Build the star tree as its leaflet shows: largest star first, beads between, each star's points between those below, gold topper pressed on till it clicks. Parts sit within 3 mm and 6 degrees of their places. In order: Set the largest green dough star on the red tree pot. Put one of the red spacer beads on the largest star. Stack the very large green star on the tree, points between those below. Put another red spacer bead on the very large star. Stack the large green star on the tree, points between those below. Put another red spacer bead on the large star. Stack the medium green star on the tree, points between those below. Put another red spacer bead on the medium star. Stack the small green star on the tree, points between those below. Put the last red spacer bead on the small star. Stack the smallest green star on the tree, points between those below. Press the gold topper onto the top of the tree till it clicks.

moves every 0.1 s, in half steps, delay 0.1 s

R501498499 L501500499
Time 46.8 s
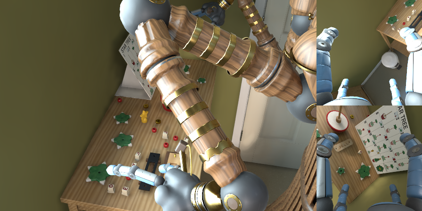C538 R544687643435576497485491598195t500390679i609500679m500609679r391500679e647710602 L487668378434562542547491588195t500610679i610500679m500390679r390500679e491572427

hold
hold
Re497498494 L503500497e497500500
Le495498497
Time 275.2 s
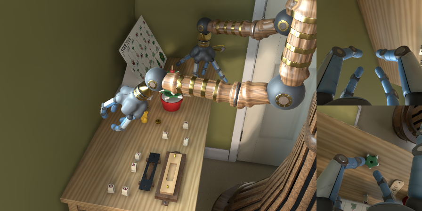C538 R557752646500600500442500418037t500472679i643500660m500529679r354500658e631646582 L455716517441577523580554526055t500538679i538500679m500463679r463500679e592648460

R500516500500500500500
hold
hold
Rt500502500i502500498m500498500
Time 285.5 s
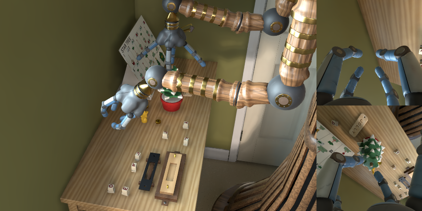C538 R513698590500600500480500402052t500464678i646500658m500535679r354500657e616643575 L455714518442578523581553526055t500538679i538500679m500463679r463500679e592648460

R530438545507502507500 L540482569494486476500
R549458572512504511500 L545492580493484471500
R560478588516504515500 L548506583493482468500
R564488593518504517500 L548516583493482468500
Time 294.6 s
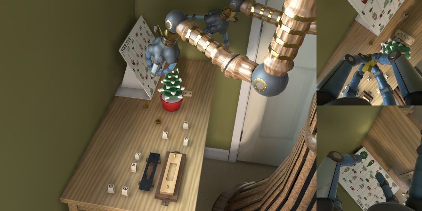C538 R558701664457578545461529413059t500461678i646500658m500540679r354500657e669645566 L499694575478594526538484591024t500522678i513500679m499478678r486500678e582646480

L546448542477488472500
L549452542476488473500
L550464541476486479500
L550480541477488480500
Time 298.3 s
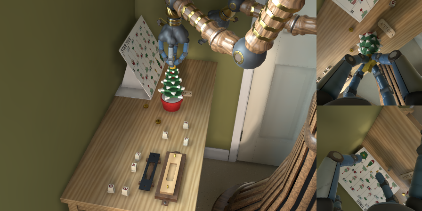C538 R558701664457578545461529413059t500461678i646500658m500540679r354500657e669645566 L515695589499600500522500598024t500522678i513500679m499479678r486500678e573638503

L502520493
L503522495i493500496m501506497r507500497
L503524495
hold
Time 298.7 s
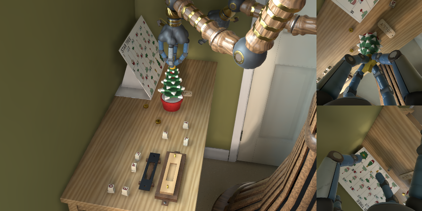C538 R558701664457578545461529413059t500461678i646500658m500540679r354500657e669645566 L515696589499600501522500598024t500523678i513500678m499479678r486500678e573638503

hold
L502518493
L502514493
L502508493
L502502493
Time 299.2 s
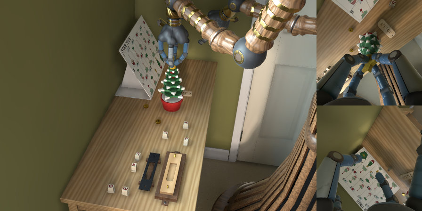C538 R558701664457578545461529413059t500461678i646500658m500540679r354500657e669645566 L515696589499600500522500598025t500523678i513500678m500478678r486500678e573638503

L502496493
L503494495
L502494496
hold
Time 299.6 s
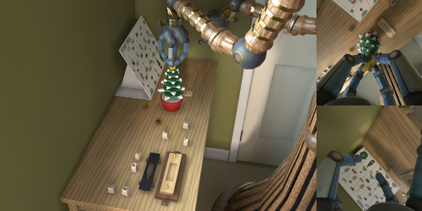C538 R558701664457579545461529413059t500461678i646500658m500540679r354500657e669645566 L515695589500600500522500598025t500523678i513500678m500478678r487500678e573639503

hold
L500494497501500499500
hold
hold
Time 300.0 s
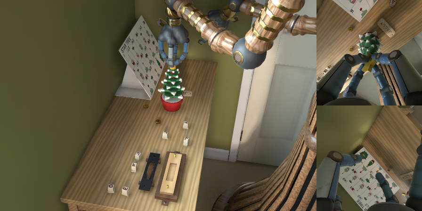C538 R558701664457578545461529413059t500461678i646500658m500540679r354500657e669645566 L515695589500600500522500598025t500523678i513500678m500478678r487500678e573638503

L501496499t500497498i495500497m500505498r505500497
L503498497t500499499i498500499m500502499r502500499
L502498496t500501500i501500500m500499500r499500500
Lt500501500i501500500m500498500
L502498496500500500500t500501500i502500500m500498500r498500500
Lt500502500i502500500m500497500r497500500
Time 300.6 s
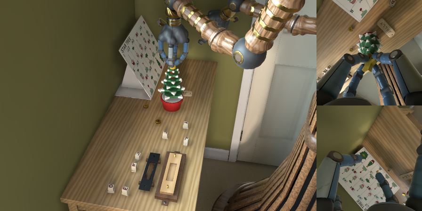C538 R558701664457578545461529413059t500461678i646500658m500540679r354500657e669645566 L515695589500600500522500598029t500526679i515501679m500477678r485500678e573638503

Lt500505499i508499500m500494500r492500500
Lt500512499i518499500m500488500r483500500
Lt500516500i522500501m500484501r478500501
L500500497t500517501i523500501m500481501r477500501
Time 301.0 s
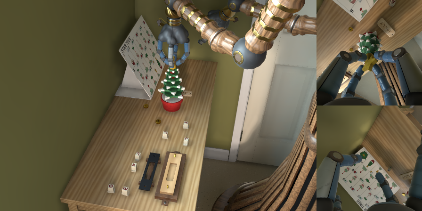C538 R558701664457578545461529413059t500461678i646500658m500540679r354500657e669645566 L515695589500600500522500598045t500534678i526500678m500469678r475501678e573638503

Lt500516501i520500501m500481501r479500501
Lt500509500m500488500
Lt500502500m500495500
L500496497
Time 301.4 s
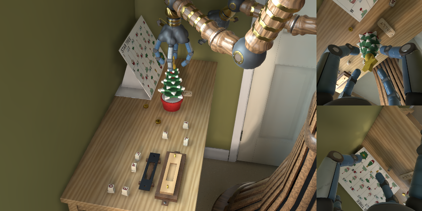C538 R558701664457578545461529413059t500461678i646500658m500540679r354500657e669645566 L515695589500600500522500598082t500551679i548500679m500450679r452501679e573638503

L502484496
L503468497
L501444499
L495424494501500501500
